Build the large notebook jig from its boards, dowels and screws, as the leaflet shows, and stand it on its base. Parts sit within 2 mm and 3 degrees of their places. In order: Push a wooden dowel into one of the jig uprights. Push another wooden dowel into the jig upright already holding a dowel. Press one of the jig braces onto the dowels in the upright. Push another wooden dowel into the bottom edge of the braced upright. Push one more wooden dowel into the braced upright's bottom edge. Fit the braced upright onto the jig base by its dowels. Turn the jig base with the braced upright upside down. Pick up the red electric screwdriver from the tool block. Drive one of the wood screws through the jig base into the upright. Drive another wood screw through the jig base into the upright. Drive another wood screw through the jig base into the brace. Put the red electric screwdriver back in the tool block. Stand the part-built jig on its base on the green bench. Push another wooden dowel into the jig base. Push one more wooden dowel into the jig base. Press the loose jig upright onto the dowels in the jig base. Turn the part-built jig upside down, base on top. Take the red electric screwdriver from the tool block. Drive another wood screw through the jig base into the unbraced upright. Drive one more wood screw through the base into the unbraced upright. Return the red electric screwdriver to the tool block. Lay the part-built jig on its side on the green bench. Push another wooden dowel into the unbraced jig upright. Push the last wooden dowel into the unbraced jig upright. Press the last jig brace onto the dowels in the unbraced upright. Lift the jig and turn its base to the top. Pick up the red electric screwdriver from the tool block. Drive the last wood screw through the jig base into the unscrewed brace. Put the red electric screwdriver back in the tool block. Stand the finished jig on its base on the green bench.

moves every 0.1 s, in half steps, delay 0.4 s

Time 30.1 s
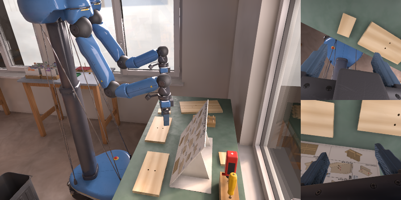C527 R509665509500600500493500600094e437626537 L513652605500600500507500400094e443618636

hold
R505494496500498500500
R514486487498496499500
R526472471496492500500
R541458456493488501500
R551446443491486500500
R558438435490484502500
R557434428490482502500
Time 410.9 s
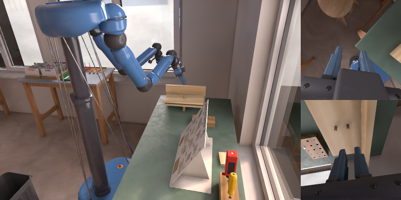C527 R552659621540592497519495598017e481633565 L515664693518598511528505404036e441635649

B507507509
B513512515
B518516520
B522520525
B525523529
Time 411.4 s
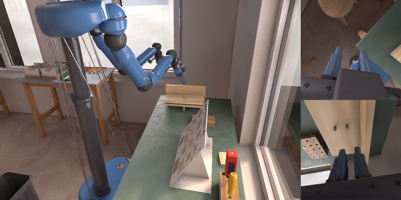C527 R552659624540592498518494598017e481633568 L514663696518598511529506404036e441635651

B528526533
B530527535
B530528536
B530529536
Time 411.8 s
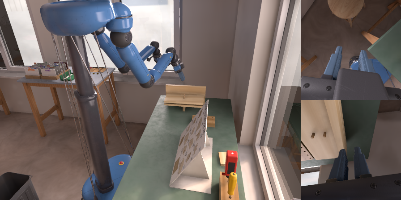C527 R552659647540592501511495599017e486633585 L510664716517598512536505407036e439635665

B530529536
B529527535
B526524532
B523521528
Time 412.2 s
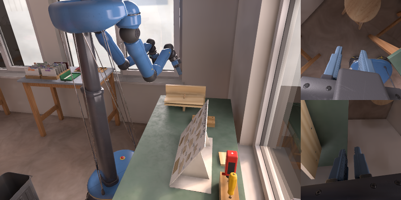C527 R549659680539592505499495600017e490633611 L499664743515598514546505411036e435635685

B520518523
B516514518
B511510513
B505505507
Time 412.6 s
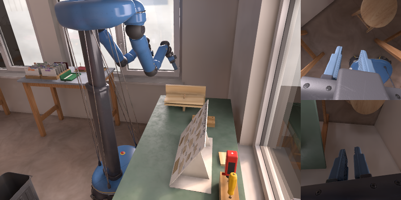C527 R543660709539592509490495599017e491633634 L487664767514598515555505416036e429635702

hold
hold
hold
hold
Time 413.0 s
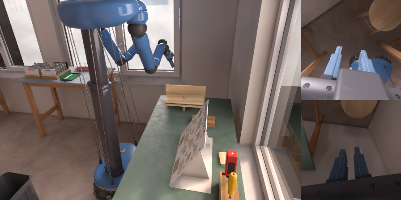C527 R539660721538592510485495599017e491633644 L481664777513598516558505419036e426635709

hold
hold
R499504502 L499504502
R499512497e500514500 L499512497e500514500
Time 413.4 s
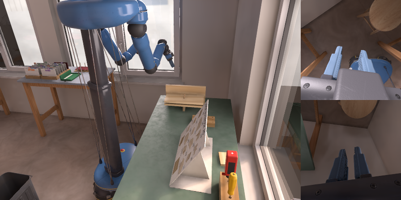C527 R539659719538592511485495599017e491633643 L481663775513598516558506419036e426635709

R500524496e500528500 L499524497e500528500
R501538498e500538500 L501538498e500538500
R502548501e499542497 L502548501e498542499
R499552502e499544497 L500552500e499544497
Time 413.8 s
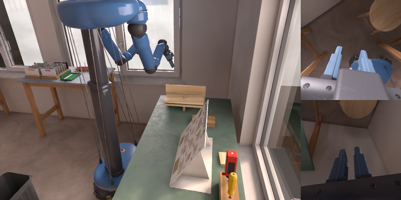C527 R539661720538592510485495599017e491634643 L481665776513598516558505419036e426636709

R499544502e500542500 L499544502e498542499
R500538500e500540500 L500538500e500540500
R499536497e500540500 L498536499e500540500
R499540497e500540500 L499540497e500540500
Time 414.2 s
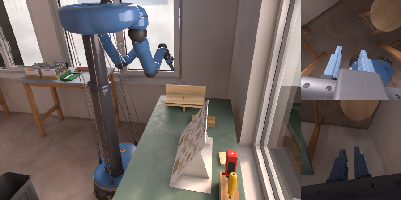C527 R539671720538592510485495599017e491643643 L481675776513598516558505419036e425645709

R500540500e500540500 L500538500e500540500
R499538502e500540500 L502538501e502540501
R500538500e500540500 L500538500e500540500
R500538500e500540500 L500538500e500540500
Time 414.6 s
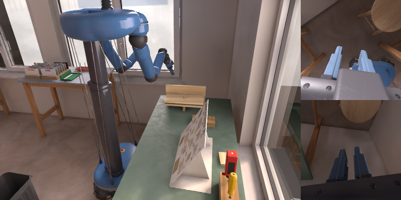C527 R539680720538592510485495599017e491652643 L481684776513598516558505419036e425654709

R500532500e501538503 L500534500e502540501
R500522500e502536505 L500524500e503536504
R500510500
hold
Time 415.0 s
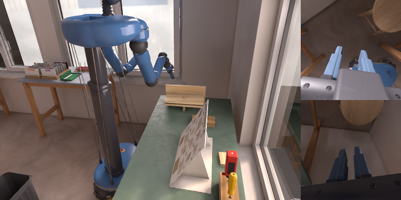C527 R539689720538592510485495599017e491661643 L481693776513598516558505419036e425663709

hold
hold
hold
R515500497496502500540
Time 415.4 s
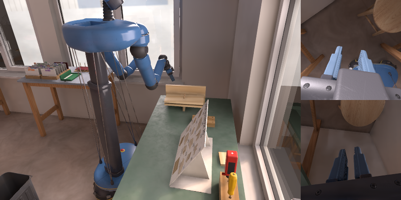C527 R539692720538592511485495599017e491666644 L481696776513598516558505419036e426668709

R534498495489504499540
R560492488481504497540
R582488479475506496540
R594482469473506500540
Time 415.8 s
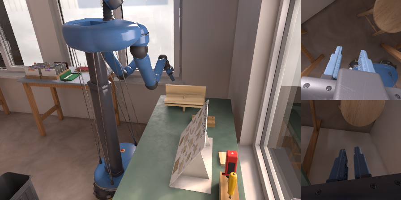C527 R541692720538592509486496599017e492665644 L481696776513598516558505419036e426668709

R599474461473506504540
R597472451478504509529
R594470443484502510500
R589472435486502511500
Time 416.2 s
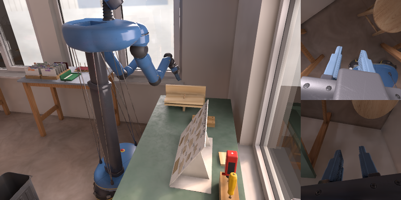C527 R557690716540591491490514599049e500658652 L481696776513598516558505419036e426668709

R583474430489500512500
R578478423491498513500 L498500499
R574482417492498512500
R570484412491496509500
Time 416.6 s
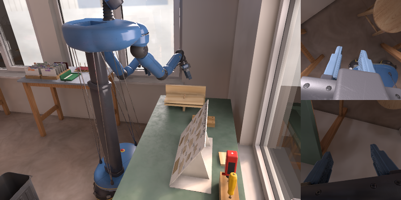C527 R579683703532592477491527596078e514650654 L481696776513598516558505419036e426668709

R563488407491496509500
R558492404491496509500
R555496400491494509500
R548500397489492508500
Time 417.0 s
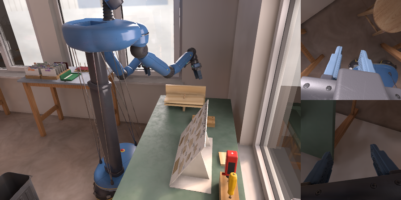C527 R596679685524593471486533593078e526646649 L481696776513598516558505419036e426668709

R544502392487492507500
R538504391487494507500
R532506388487494509500
R526508388485492508500
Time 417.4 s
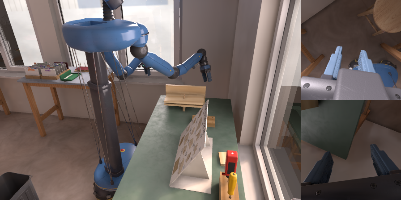C527 R608678663519592466479538590078e533645640 L481696776513598516558505419036e426668709

R521510387482492509500
R516512385481492511500
R513510383481490511500
R505512384481490511500
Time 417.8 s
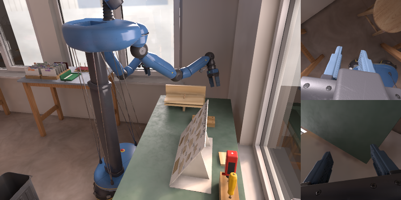C527 R616680638515589457472545584078e537647630 L481696776513598516558505419036e426668709

R498512385480490512500
R495512383479490514500
R490512383477490518500
R485512384477490519500
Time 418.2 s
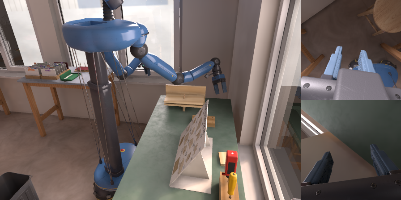C527 R619683612512583446462554575078e538650620 L481696776513598516558505419036e426668709

R481512387477490519500
R477510387477488522500
R472510387478488525500
R471510386479488528500
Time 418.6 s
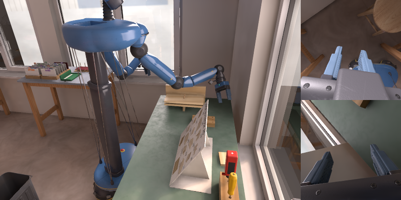C527 R617686586506574433448559562078e536654611 L481696776513598516558505419036e426668709

R465512388480488530500
R464510390482486531500
R463512391483486534500
R461514392486486536500
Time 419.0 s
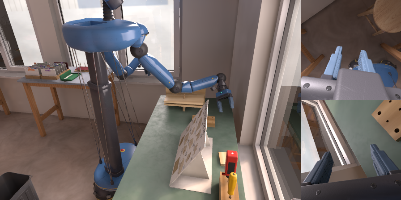C527 R611688560499563422432557547078e532658603 L481696776513598516558505419036e426668709

R460516394491486536500
R460518394496486534500
R461522395501488534500
R463526396506488532500
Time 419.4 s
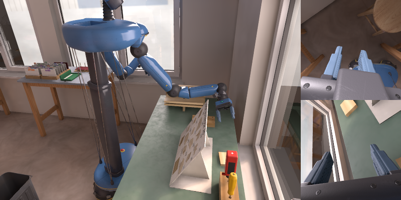C527 R603691536493552415415541532078e528661595 L481696776513598516558505419036e426668709

R465526397511488528500
R467526407514488521500
R469524419516490517500
R476516441512494513500
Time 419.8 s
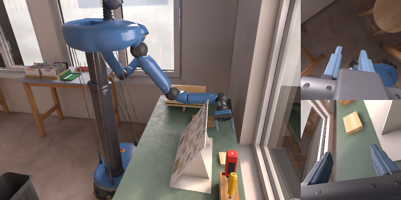C527 R595696512488549414404517523078e525662585 L481696776513598516558505419036e426668709

R487510464508496506500
R495504484
hold
hold
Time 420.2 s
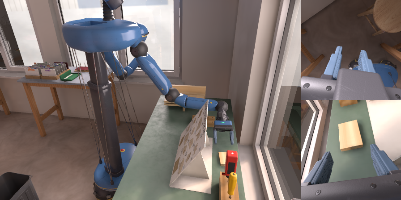C527 R588701494487556418401501517078e525660576 L481696776513598516558505419036e426668709

R502504496
R502510492500498500500
R500514487
R500516482
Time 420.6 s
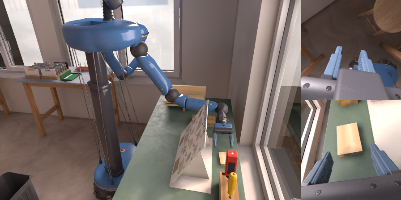C527 R588702492487558419401500516078e525659575 L481696776513598516558505419036e426668709

R499514479
R497514479
R497512485
R498506490
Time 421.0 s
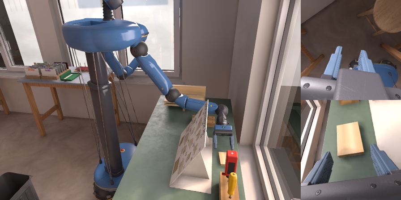C527 R588705489487557419401500515078e526658573 L481696776513598516558505419036e426668709

R498502495498500499500
hold
R500500500
R500498500500500500460
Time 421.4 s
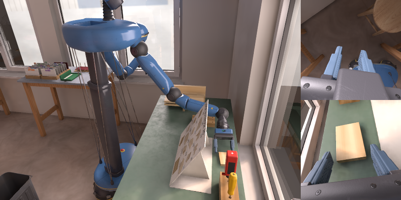C527 R588708485488558419401500515078e527656571 L481696776513598516558505419036e426668709

R500500500500500500460
R500500500500500500460
hold
R500498500500500500460
R500500500500500500460
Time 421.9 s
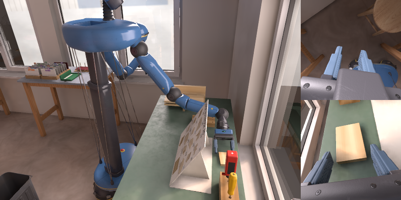C527 R588708485488557419401500515078e527656571 L481696776513598516558505419036e426668709

R500500500500500500490
R500500500500500500490
R500500500500500500490
hold
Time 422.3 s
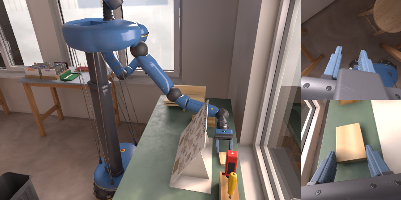C527 R588708485488557419401500515060e527656571 L481696776513598516558505419036e426668709

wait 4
R501494503
R501486507
R503472513
R505460521
R510452537500498500500
R514448552 L500500500
R518446565500498500500
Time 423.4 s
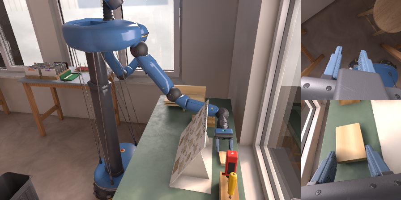C527 R588706486488557419401500515060e526657572 L481696776513598516558505419036e426668709

R523444574500498500500
R523442579500498500500
R524442580499496502500
R523442579499496502500
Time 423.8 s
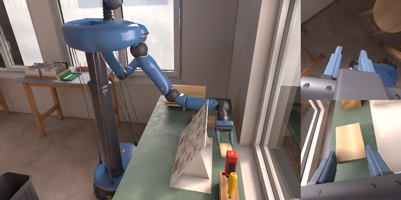C527 R591695496489557419401501514060e525660578 L481696776513598516558505419036e426668709

R520440580500496500500
R512436582500496500500
R505432583500494500500
R498428582500492500500
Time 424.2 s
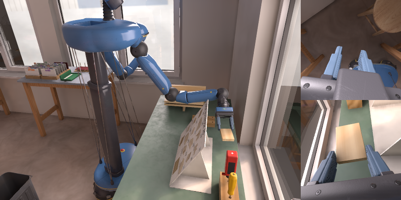C527 R596682513491557418401500511060e526661586 L481696776513598516558505419036e426668709

R496424583500490500500
R498424582499482502500
R506424581499472502500
R516424578500460500500
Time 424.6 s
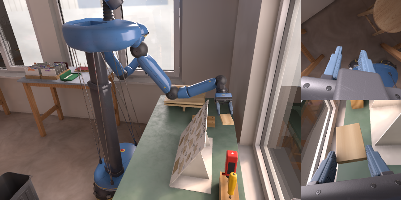C527 R598668532495558418400501506060e527662593 L481696776513598516558505419036e426668709

R524424575498448499500
R525430569498444499500
R525438562500446500500
R519454546500460500500
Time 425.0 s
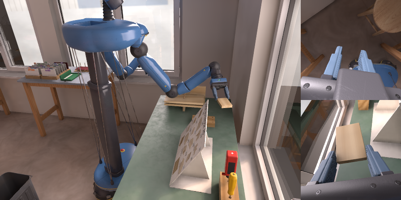C527 R598651550510558419401500488060e527662600 L481696776513598516558505419036e426668709

R512472529500476500500
R507486513500488500500
R501496503
hold
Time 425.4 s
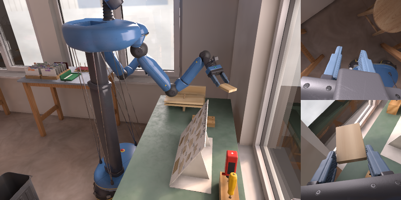C527 R603636565541557429413500450060e526662604 L481696776513598516558505419036e426668709

hold
hold
hold
hold
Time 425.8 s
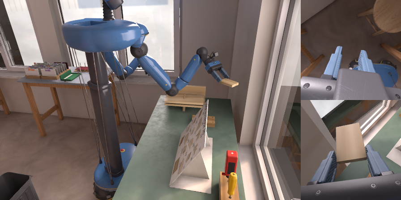C527 R605634568546557433418500443060e527662604 L481696776513598516558505419036e426668709

R501500498
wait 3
R498496499 L500496500
R498486499e500488500 L500486500e500486500
R500472500e497472501 L500472500e500472500
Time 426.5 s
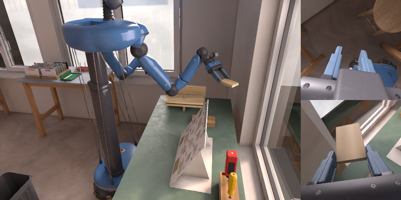C527 R605634568546557433417500444060e527662604 L481696776513598516558505419036e426668709

R500460500e500460500 L500460500e500460500
R498450499e504456500 L498452499e502458501
R498448499e506456501 L498448499e501458503
R500454500e502458501 L500454500e502460501
R500458500e500460500 L500460500e500460500
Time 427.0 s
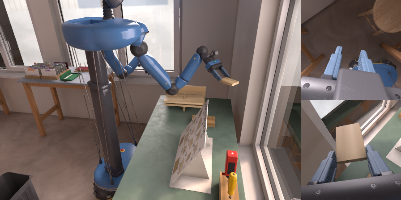C527 R605630568546557432417500444060e527657604 L481692776513598516558505419036e426662709

R500460500e497462501 L500462500e500460500
R500462500e497462501 L500462500e500460500
R498460499e497462501 L498460499e500460500
R498458499e500460500 L498458499e500460500
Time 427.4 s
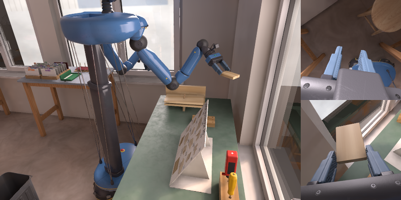C527 R605619568546557433418500443060e528647604 L481681776513598516558505419036e426653709

R500458500e500460500 L500460500e500460500
R500460500e499462502 L500462500e500460500
R499466502e496464500 L500466500e498462499
R499476502e489470499 L500476500e497464496
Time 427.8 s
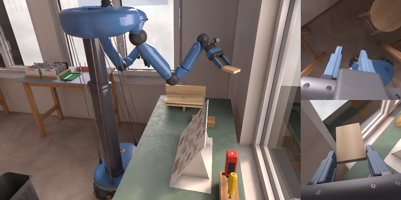C527 R605610568546557433417500443060e528638604 L481672776513598516558505419036e426644709

R500488500 L500488500
hold
hold
hold
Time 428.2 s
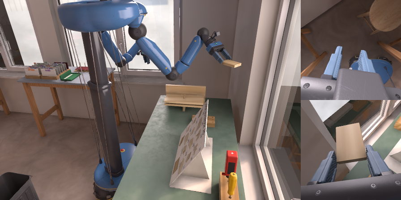C527 R605602568546557433417500444060e527630604 L481664776513598516558505419036e426636709

hold
B499499500
B496497496
L498498499 B491492489
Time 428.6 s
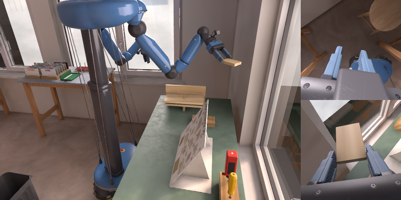C527 R605602568546557433417500444060e527629604 L481664776513598516558505419036e426635709

B484486482
B477481475
B472476469
B468473464
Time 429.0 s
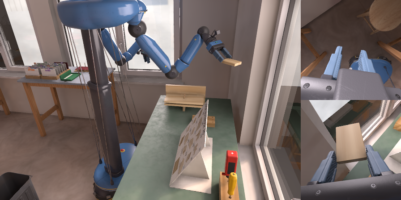C527 R604601566546557432417500444060e526629600 L483664774514598516557505418036e427635707

B464470460
B462470458
B463470459
B465471460
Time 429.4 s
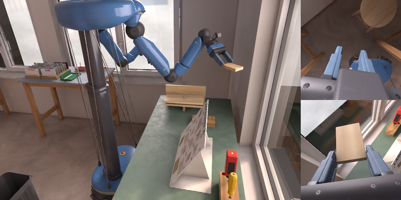C527 R597601536540557428413500451060e522629575 L494664755515598515550505414036e433635690

B467473463
B471476467
B476480473
R499496506 B482484479
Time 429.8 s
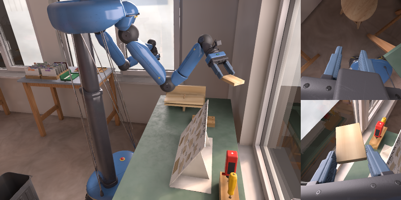C527 R582602493531558424407500463060e513629542 L507664723517598513539506408036e439635667

B489490486
B496496494
hold
hold
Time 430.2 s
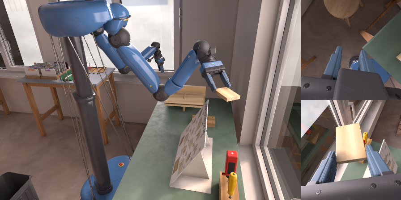C527 R567602461523558422404501472060e503629520 L514663698518598512530506405036e441635651

hold
hold
hold
hold
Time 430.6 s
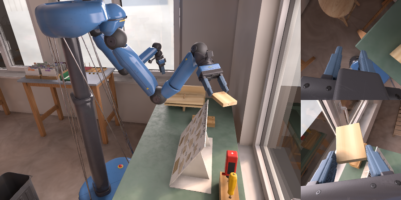C527 R564601457522557421404500474060e502629517 L516664694518598511528506404036e441635650

hold
hold
hold
R510506512505498496500 L502498487500506496497
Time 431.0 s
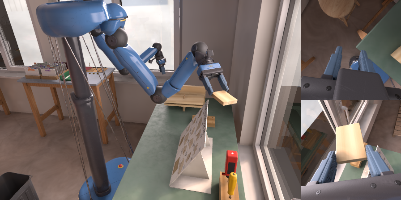C527 R564601457522557421404500474060e502629517 L516664694518598511528505404036e441635650

R520514522511494492500 L503496468502512492500
R535526542519490485500 L508492441505520485500
R547536562529486479500 L512490419506530479500
R552544583536486478500 L514488402506536474500
